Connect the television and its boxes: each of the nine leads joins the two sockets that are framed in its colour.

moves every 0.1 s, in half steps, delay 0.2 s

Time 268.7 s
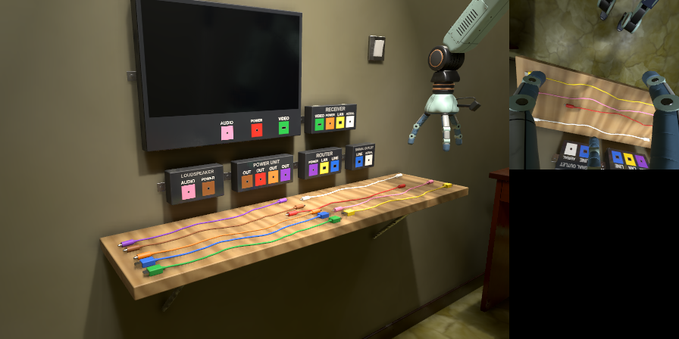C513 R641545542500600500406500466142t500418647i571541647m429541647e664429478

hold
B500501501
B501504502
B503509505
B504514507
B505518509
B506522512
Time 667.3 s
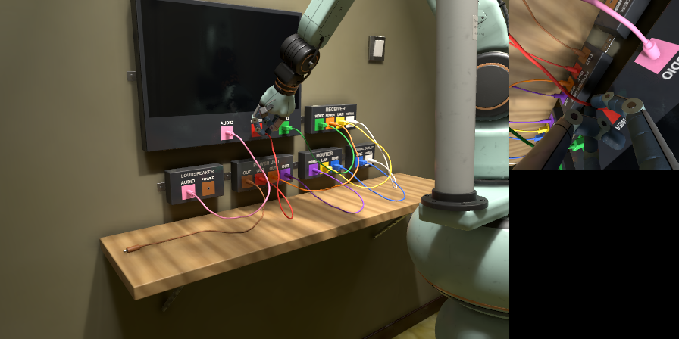C513 R507532520467581549455441567014t500528602i509498641m492498640e576418458

R498498500
R496500498
R500502502
R507502507
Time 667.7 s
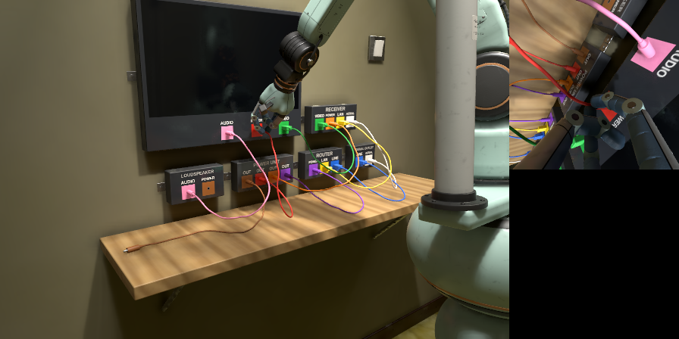C513 R507531520467581549455441567014t500528602i509498641m492498640e577418457

R503502506
R496500504
R494500505
hold
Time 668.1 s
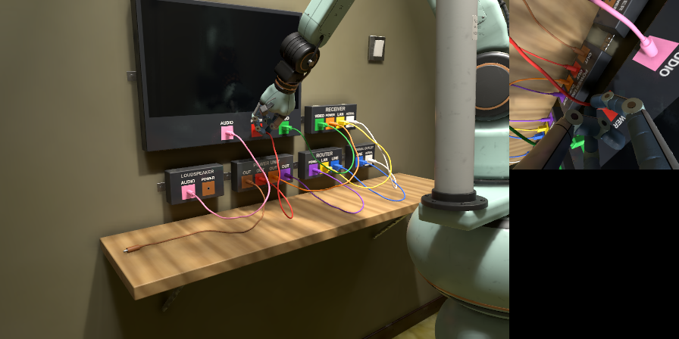C513 R507531521467581549454441567014t500528602i508498641m493498640e577418457

R496500504
hold
hold
hold
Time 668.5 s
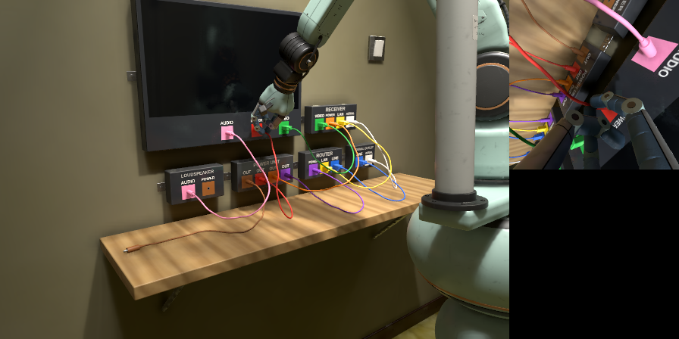C513 R507531521467581549455441567014t500528602i508498641m492497640e576418458

R495500513504500504500
R490500519507500505500
R488500523509500505500
R486500525509500507500
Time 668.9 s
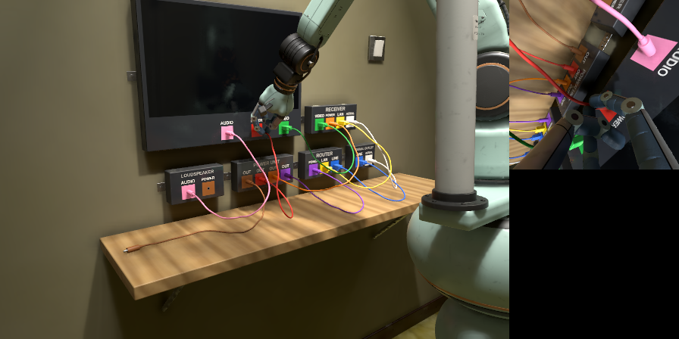C513 R506531522466579550455439566015t500528602i508495640m493495639e576418458

R483500528509502507500
R481502530509502505500
R481502532511500507500
R477504534511500507500
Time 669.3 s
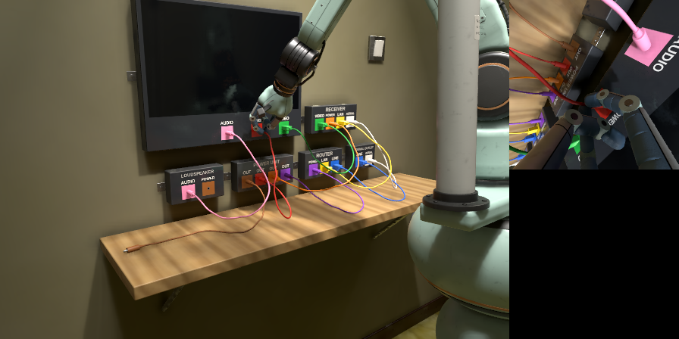C513 R505531525463575555458434562021t500528602i508489636m493489635e575419459

R477504534
R481504530
R491506515
R502508500
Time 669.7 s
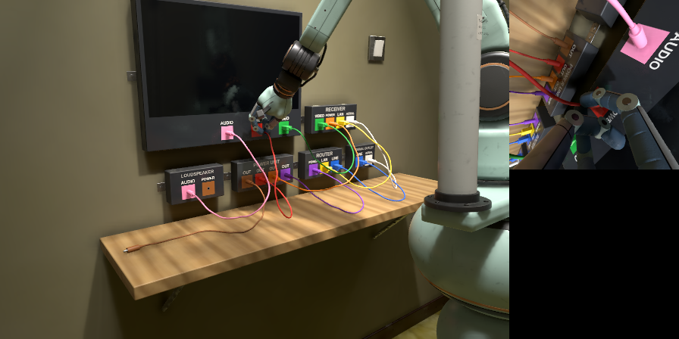C513 R504530526461571558460430559027t500528602i508483633m493483632e574420460

R509508489
R514508482
R511506487
R503502494m516501492
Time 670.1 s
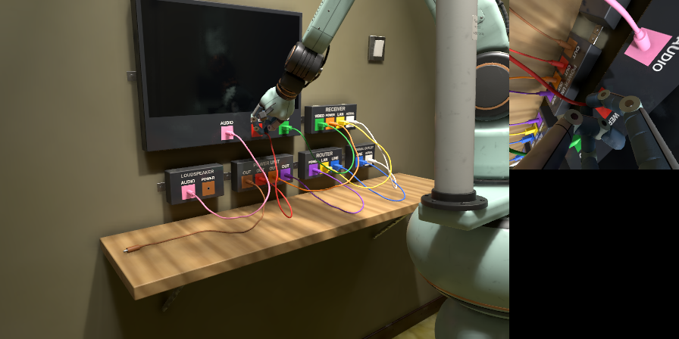C513 R506531523460571558460429559016t500528602i509493639m493494638e575419458

Ri482498489m517499490
Rm517497489
Ri503503501m495504502
Ri510506499m490506499
Ri510506499m490506499
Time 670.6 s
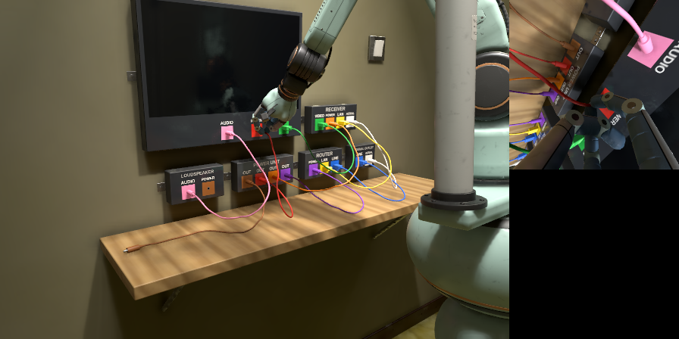C513 R506531522460571559460429559013t500528602i508498641m492499641e576418457

Ri511506499m489506499
Ri510508504m491508504
Ri504507506m496506506
Ri500505505m500504505
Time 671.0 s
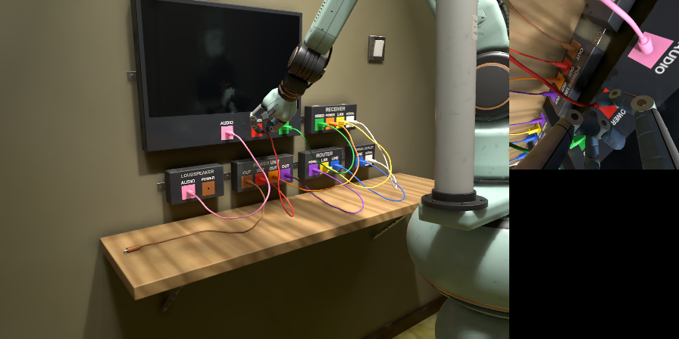C513 R507531522460571559460429559027t500528602i517504640m483505640e576418457

Ri498502503m502502503
Ri498500501
hold
hold
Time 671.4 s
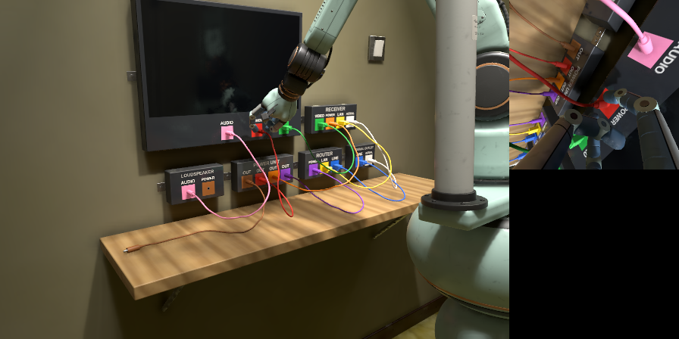C513 R507531522460571559460429558034t500528602i521511646m479511646e576418457

R514488479500498500500
R526476455500494500500
R524468435500482502500
R515468426500470502500
R495480434500464500500
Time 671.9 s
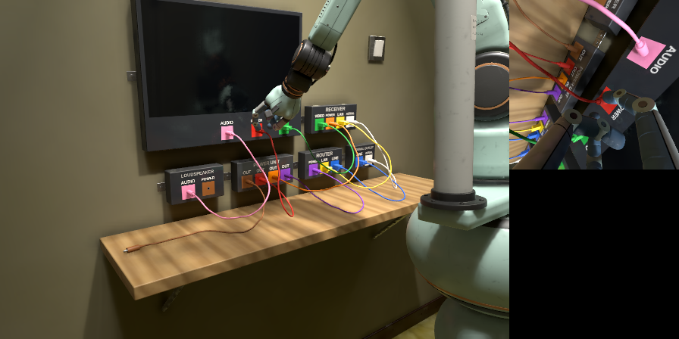C513 R509529517459571558459429558034t500528602i520511646m480512646e580416454

R476492444500462498500
R459506450500462498500
R447514451498462498500
R435522448498460498500
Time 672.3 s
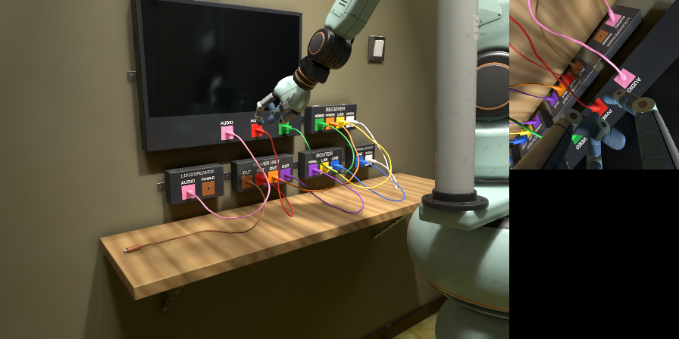C513 R508524502446570546446429545034t500528602i520511646m480512646e588412448

R426530445498460498500
R420536446498462498500
R414542446498462498500
R412544446498462496500
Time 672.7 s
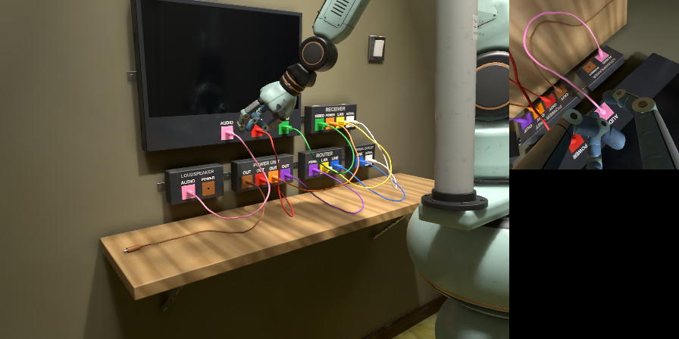C513 R495529491436572529434430528034t500528602i520511646m480512646e581414451

R415548450498464496500
R415550452500464496500
R415552452500462496500
R415556454500462496500
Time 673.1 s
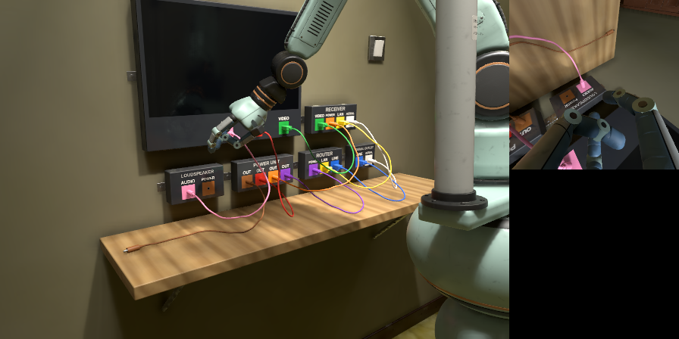C513 R476538479433574509427433510034t500528602i520511646m480512646e565422455

R420556460500462496500
R422558462500460496500
R428558465501462494500
R433562469501462494500
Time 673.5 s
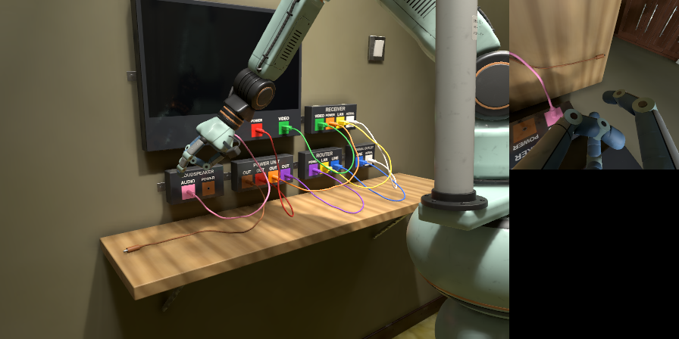C513 R457550468436577491424436488034t500528602i520511646m480512646e549435458

R435568470501462494500
R441578474504464496500
R450584479504466496500
R466574485502476498500
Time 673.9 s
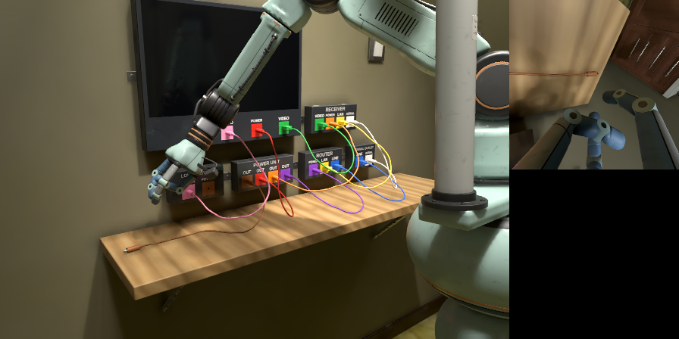C513 R443564461446580475427440466034t500528602i520511646m480512646e535452460

R483556494502488500500
R494530497
hold
R500500500
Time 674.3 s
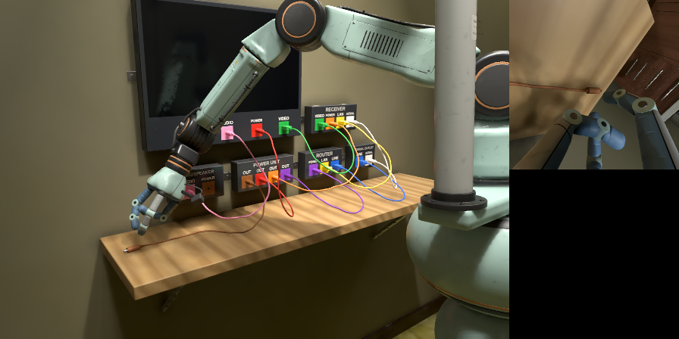C513 R435580458453582467433443452034t500528602i520511646m480512646e526470461

hold
hold
R500504500
R498508500
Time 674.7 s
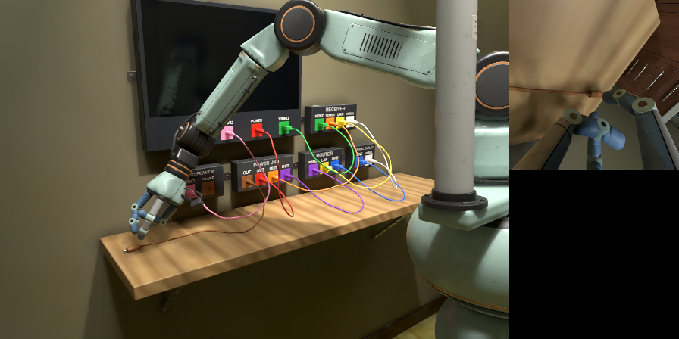C513 R435581457453582467434443452034t500528602i520511646m480512646e525471461

R498512500500502500500
R498512500
R498512498
R498512498500502500500
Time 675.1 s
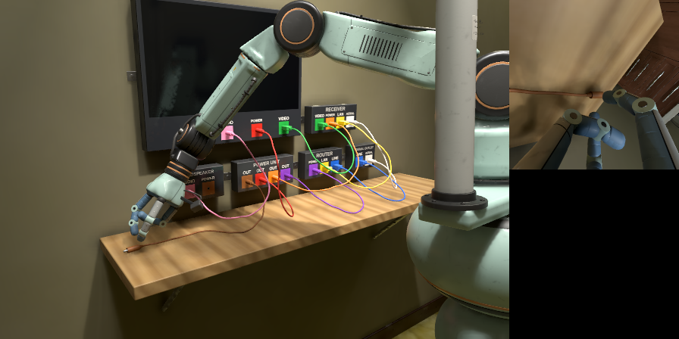C513 R435583457453582468433443453034t500528602i520511646m480512646e525472461

R498510498
R500510500
R500510502
R500510502
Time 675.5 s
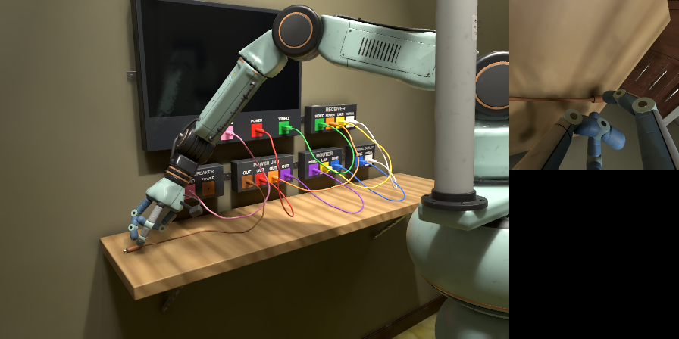C513 R434585457452582468433443453034t500528602i520511646m480512646e524474461

R500510500
R500512500
R500510500
R500510500
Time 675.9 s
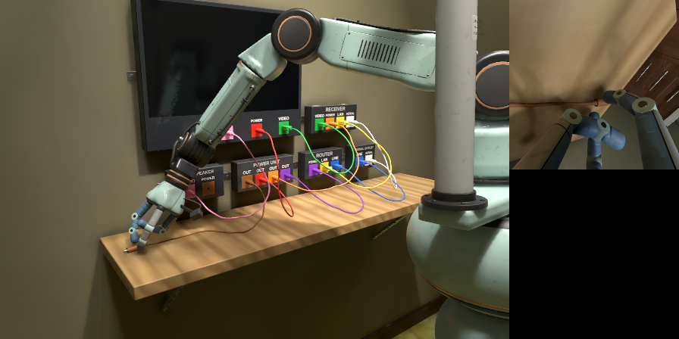C513 R434587457452582468433443453034t500528602i520511646m480512646e524476461

R500510500
R500500500
Ri499500501
hold
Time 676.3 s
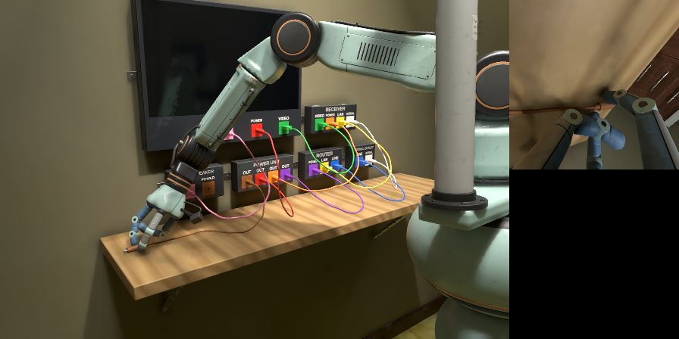C513 R434589457452582468433442453034t500528602i520512646m480512646e523477461

hold
hold
Ri500499500
Ri501498500
hold
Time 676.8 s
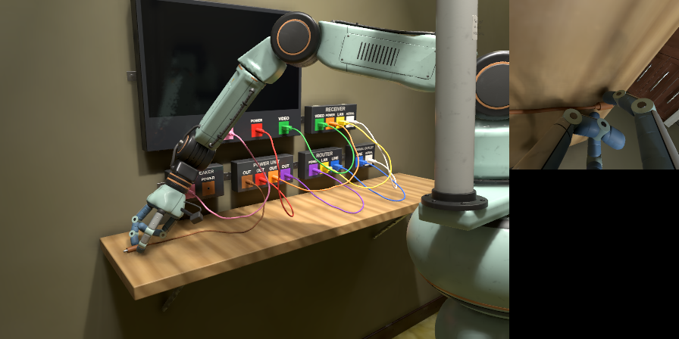C513 R434589457452582468433443453034t500528602i519512647m480512646e523477461

R500498500i501498499
Ri502498499
R500498500i501499499
Ri500501500
hold
Ri498501500m502499500
Ri484492496m515491496
Ri482490493m518489493
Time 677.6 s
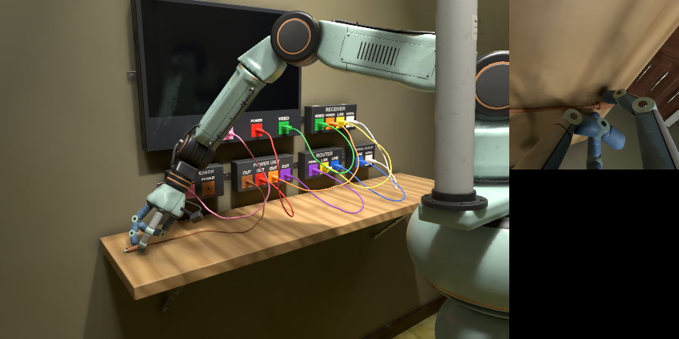C513 R434589457452582468433443453034t500528602i520511646m480512646e524477461

Ri482490492m518489492
Ri482490489m518490489
Ri480492487m520492487
Ri480494487
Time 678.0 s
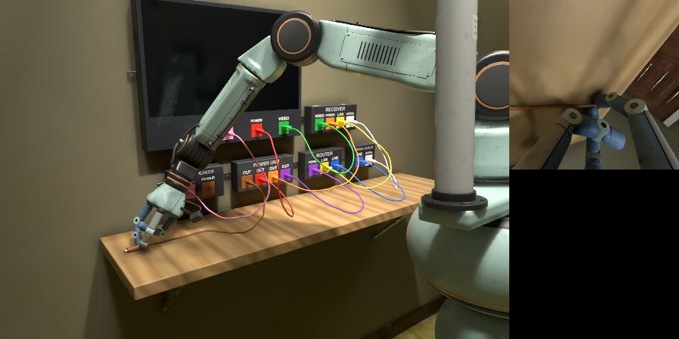C513 R434588457452582468433443453017t500528602i510503643m490503644e524477461

Ri481496489m519495488
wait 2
Ri500501496m500501496
Ri510506499m490506499
Ri510507499m490507499
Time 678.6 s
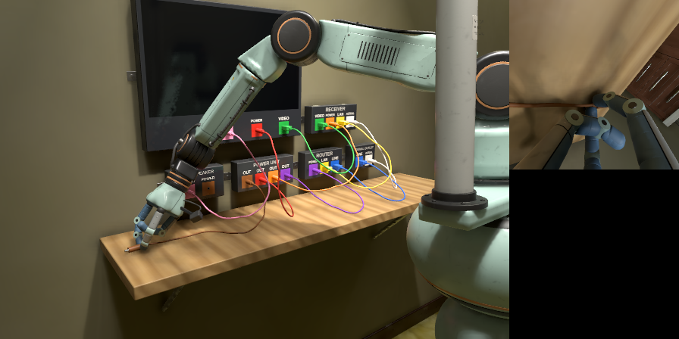C513 R434588457452582468433442453017t500528602i510501643m490501643e524477461

Ri510507499m490507499
Ri508507503m493506503
Ri503504504m497504504
Ri500503505m500503505
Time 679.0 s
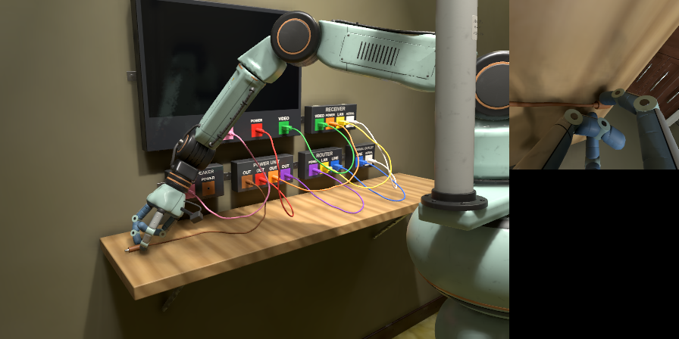C513 R434589457452582468433443453031t500528602i520507641m480508641e524477461

hold
Rm502500501
Ri498500501
Rm501500500
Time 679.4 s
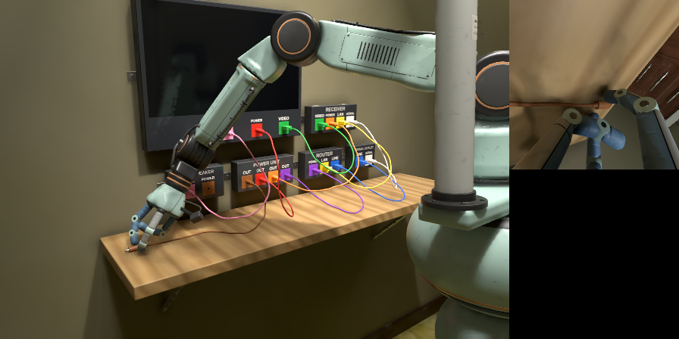C513 R434589457452582468433443453035t500528602i521511646m479511646e524477461

hold
hold
R502502500
R506502499
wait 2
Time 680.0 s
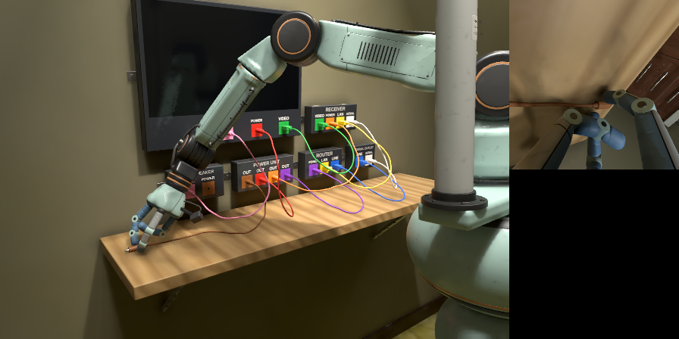C513 R434589457452582468433443453034t500528602i520511647m480511646e524477461

hold
Ri491495500m509495501
Ri481489491m518490492
Ri480488489m519489491
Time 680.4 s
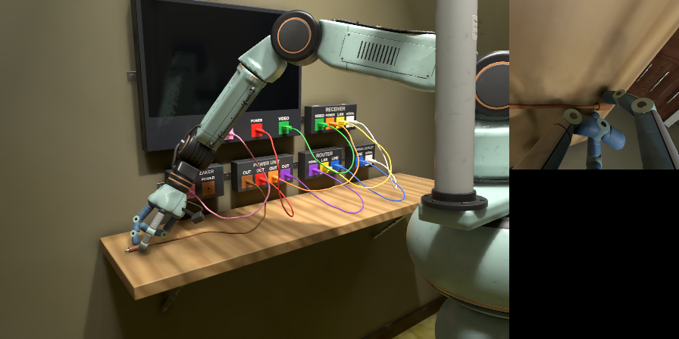C513 R435589457452582468433443453033t500528602i520511647m480511646e524476461

Ri480487486m521488486
Ri480490485m521490485
Ri478493485m522493486
Rm521496487
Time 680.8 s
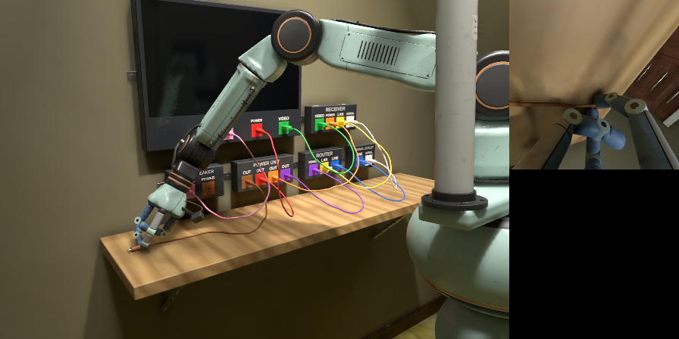C513 R435589457452582468433442453018t500528602i511503643m488503644e524476461

Ri478496486
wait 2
Ri510506498m490506498
hold
Ri510506498m490506498
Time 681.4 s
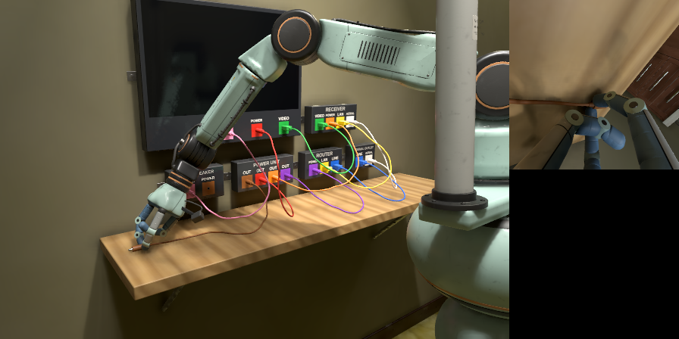C513 R435588457452582468433442453017t500528602i511501642m489501642e524476461

Ri513508501m488508501
Ri505505504m496505504
Ri500503505m501503505
Ri495501504m504501504
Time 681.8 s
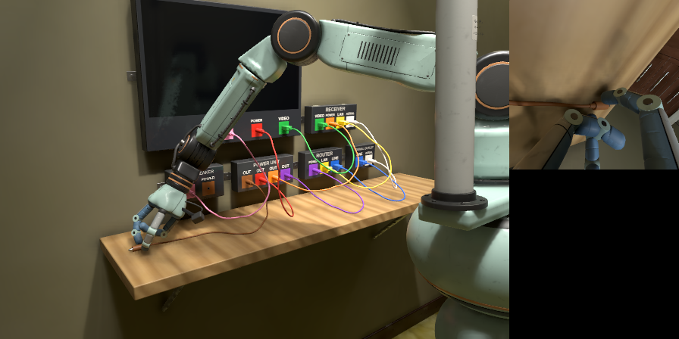C513 R435589457452582468433443453036t500528602i523509640m477509641e524477461

Ri496501503m504500503
hold
hold
Rm501500500
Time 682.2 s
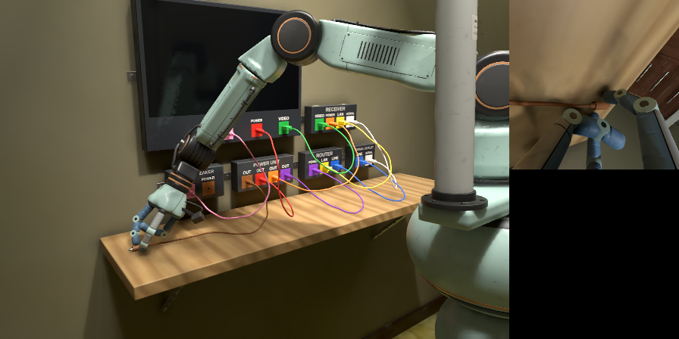C513 R435589457452582468433443453034t500528602i521511646m479511646e524476461

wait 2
R504500502
R509500505
R509500505
R509500505
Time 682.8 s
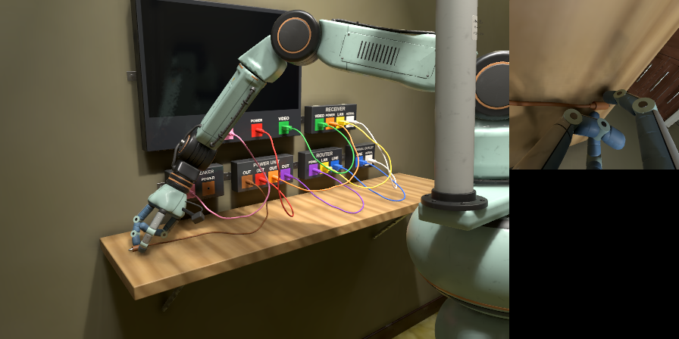C513 R435589457452582468433443453034t500528602i520512646m480511647e524476461

hold
hold
hold
Ri486492498m515492496
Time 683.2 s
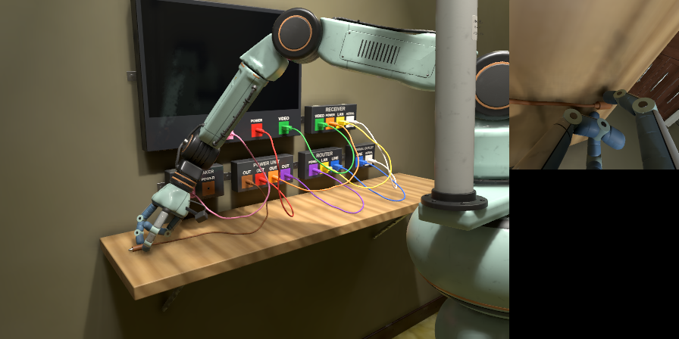C513 R437589458452582468433443453034t500528602i520512646m480511647e524475462

Ri482489493m519489492
Ri481489491m519489491
R502502500i480488485m519490488
Ri479490485m521491485
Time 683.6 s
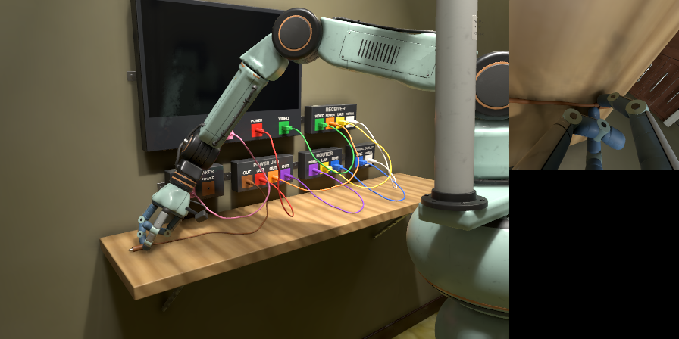C513 R437589458452582468433443453019t500528602i511506645m490504644e524475462

Ri479493486m521493485
R500504500i484498491m518495488
hold
Ri485500493
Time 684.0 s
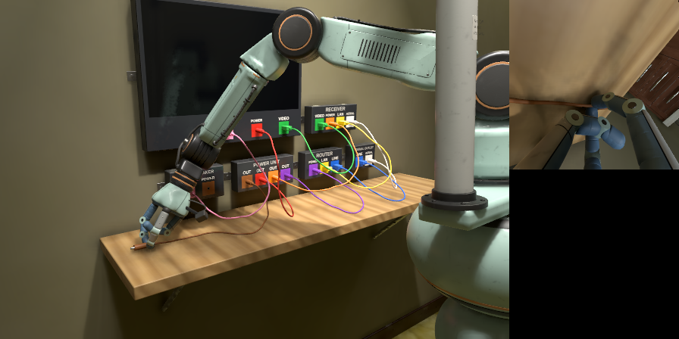C513 R437589458452582468433442453014t500528602i508499641m492500642e524475462

hold
hold
hold
hold
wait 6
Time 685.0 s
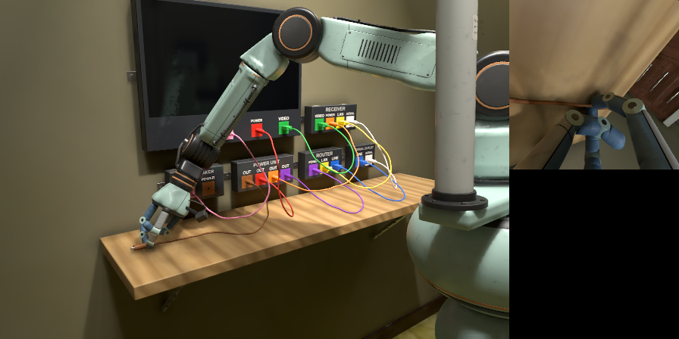C513 R437589458452582468433442453014t500528602i508499641m492500642e524475462

hold
hold
hold
hold
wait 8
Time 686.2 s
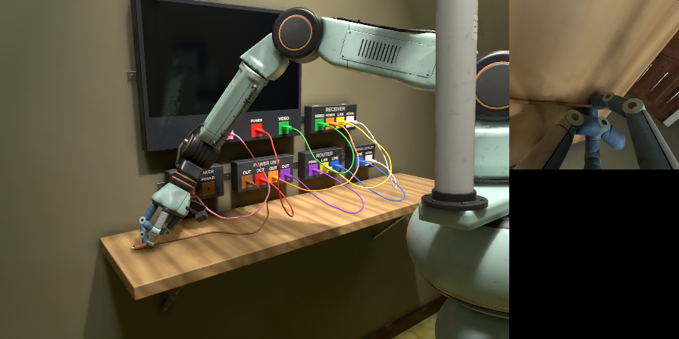C513 R437589458452582468433442453014t500528602i508499641m492500642e524475462

hold
hold
hold
hold
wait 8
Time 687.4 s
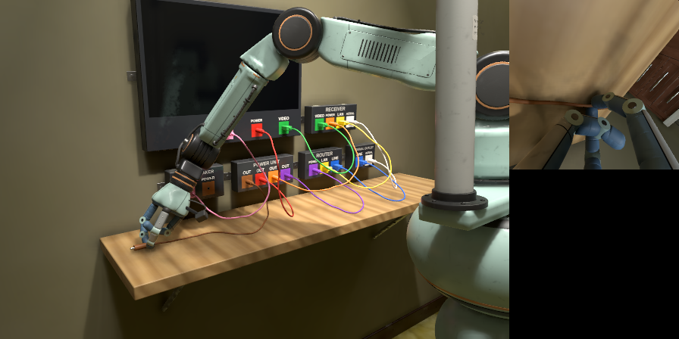C513 R437589458452582468433442453014t500528602i508499641m492500642e524475462

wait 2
R510480499500504498500
R520456498498510498500
R532444497498522500500
R546454497500530500500
R550464501500534500500
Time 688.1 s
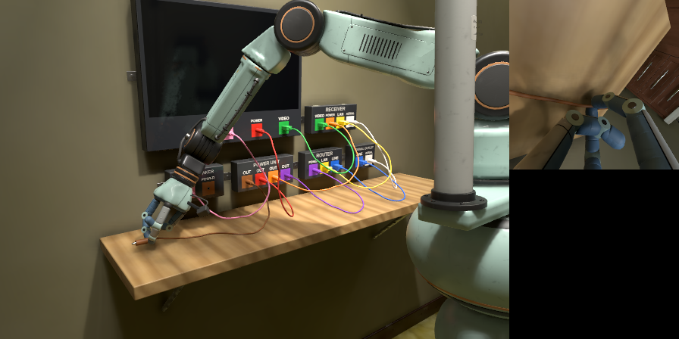C513 R439584458452582469431443456014t500528602i508499641m492500642e526469461

R551472503500536500500
R549480505500534498500
R545482508500532498500
R541482510500530500500
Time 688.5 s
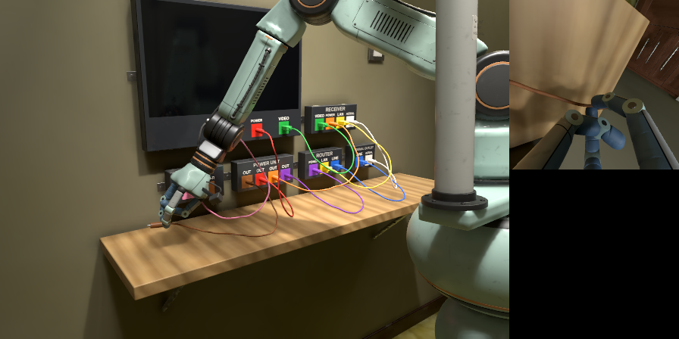C513 R449575459445581482423442475014t500528602i508499641m492500642e533454458

R537484510500528500500
R535484513500528498500
R536484515500530498500
R538484516500532500500
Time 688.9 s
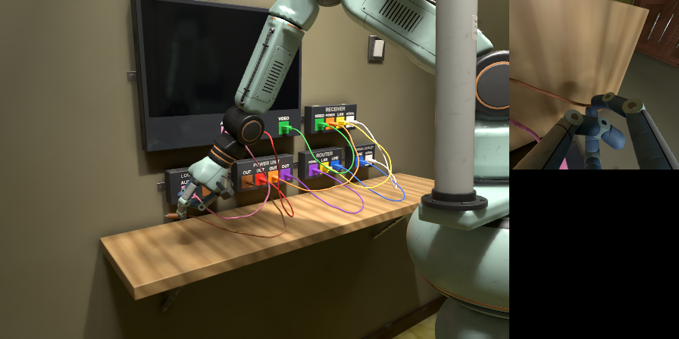C513 R458571461442582495419442493014t500528602i508499641m492500642e538446456

R538484520500534500500
R538486522500536500500
R536488522500538500500
R537490524500538498500
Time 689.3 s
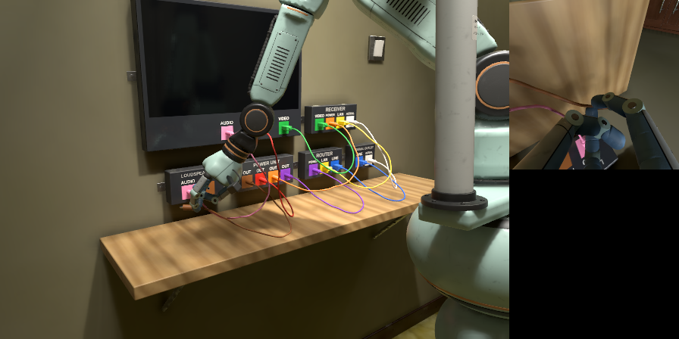C513 R467568465443582508419443513014t500528602i508499641m492500642e542440453

R533492525502538498500
R531496525502538500500
R529500525500538500500
R525502526500536500500
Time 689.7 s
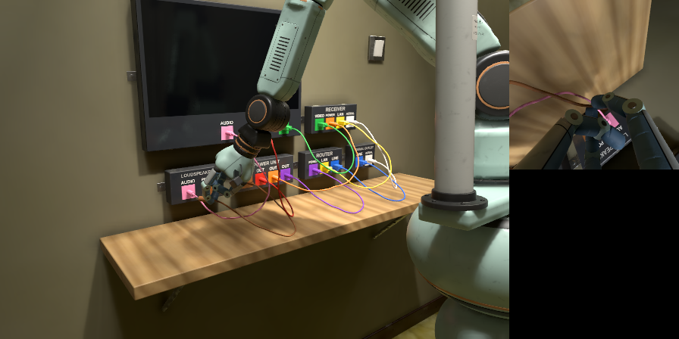C513 R475565470448582524426443535014t500528602i508499641m492500642e545436451

R521506526502538500500
R515510529502538500500
R505514534502536502500
R487516554502532500500
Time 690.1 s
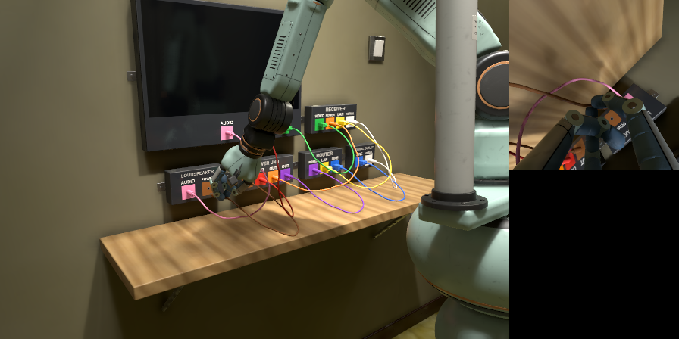C513 R481566477456582538439442554014t500528602i508499641m492500642e544436449

R469514569500524500500
R464508566500514500500
R471502551
R482500526
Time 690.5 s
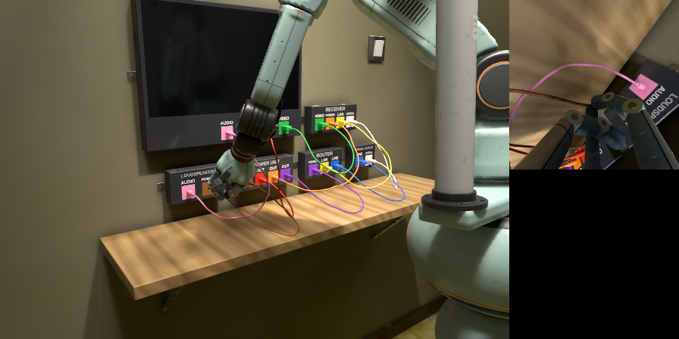C513 R479569488466581547453442566014t500528602i508499641m492500642e540442452

hold
hold
hold
hold
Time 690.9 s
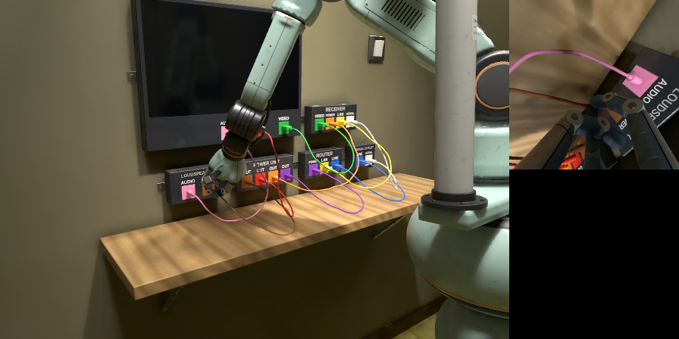C513 R474569495467581548454442567014t500528602i508499641m492500642e539445456

R500500500500502500500
hold
hold
R500500502
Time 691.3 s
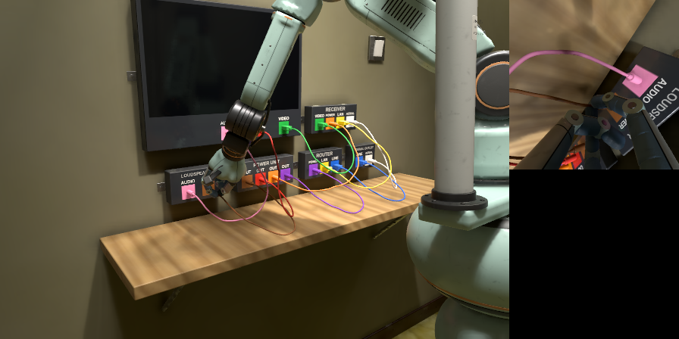C513 R475569495468581548455442568014t500528602i508499641m492500642e539445455

R500500504
R503502506
R503502508
R501502508
R501502508
